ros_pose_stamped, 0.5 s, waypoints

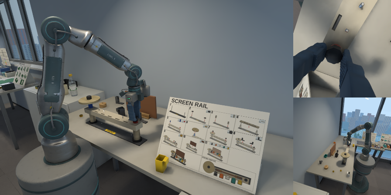R 417 -104 145, -1 1 -100, 90 44 0, 32. Base. Camera -81 -910 588, 55 77 -34, 80 -60 -7
pose: {position: {x: 0.4166, y: -0.1040, z: 0.1453}, orientation: {x: -0.528, y: -0.849, z: -0.001, w: 0.004}}
gripper: {position: 0.0322}
base: {forward: 0.0000, left: 0.0000, turn_left: 0.000}

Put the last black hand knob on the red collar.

pose: {position: {x: 0.4129, y: -0.1215, z: 0.1430}, orientation: {x: -0.920, y: -0.392, z: 0.001, w: 0.001}}
gripper: {position: 0.0241}
base: {forward: 0.0000, left: -0.0001, turn_left: 0.000}
